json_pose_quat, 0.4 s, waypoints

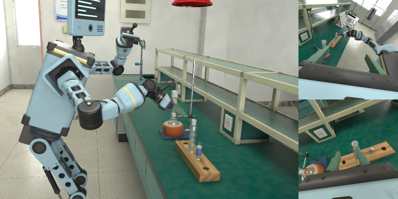R 586 -423 227, 83 -11 -55, -14 -99 -2, 48. L 415 76 515, 12 -92 -38, -97 -19 15, 110. Base. Camera 173 -1636 592, 20 95 -24, 98 -19 3
{"right": {"position": [0.586, -0.423, 0.227], "rotation": [0.024, 0.877, -0.068, 0.476], "gripper": 0.048}, "left": {"position": [0.415, 0.076, 0.515], "rotation": [0.400, 0.666, -0.493, 0.390], "gripper": 0.110}, "base": [0.000, 0.000, 0.000]}

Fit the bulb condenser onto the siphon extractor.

{"right": {"position": [0.589, -0.449, 0.223], "rotation": [0.034, 0.873, -0.087, 0.478]}, "left": {"position": [0.415, 0.075, 0.515]}}
